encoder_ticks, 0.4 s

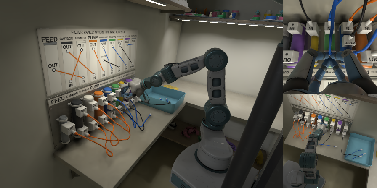R joints 59 -89 8 119 12 -3 -36, 640 67 1058, 80 23 -55, 18 78 59, 5, tips 0 -15 155, 15 0 156, 0 8 152, -8 0 152. Torso joints 578. Base. Camera -101 664 1472, 64 -65 -40, -68 -72 8
2718,1030,2136,3405,2186,2016,1638,5,0,-15,155,15,0,156,0,8,152,-8,0,152,578,0,0,2048

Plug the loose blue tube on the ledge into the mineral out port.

2732,1015,2091,3425,2187,2047,1631,26,0,-24,158,24,0,158,0,22,158,-22,0,157,578,0,0,2048
